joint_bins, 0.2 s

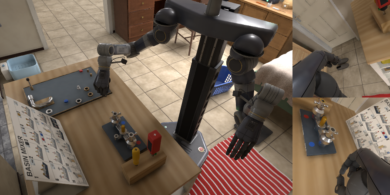R joints 81 51 -70 106 66 -81 -19, 447 -311 957, -1 0 -100, 86 51 -1, 0, tips 17 36 106, 19 55 109, 6 43 69, -9 41 61, -21 40 55. L joints 75 30 -33 130 44 -115 -8, 346 350 1017, 0 0 -100, -100 0 0, 96, tips 15 12 123, 21 -106 124, 4 -106 125, -13 -107 122, -28 -104 102. Torso joints 601. Base. Camera 937 320 1693, -58 -43 -70, -62 78 4

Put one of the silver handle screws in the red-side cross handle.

100 131 129 132 113 130 158 1 128 128 128 129 127 127 128 128 128 128 128 128 128 128 128 128 128 128 128 128 128 128 255 128 128 128 128 128 128 128 128 128 128 128 128 128 128 128 128 128 128 128
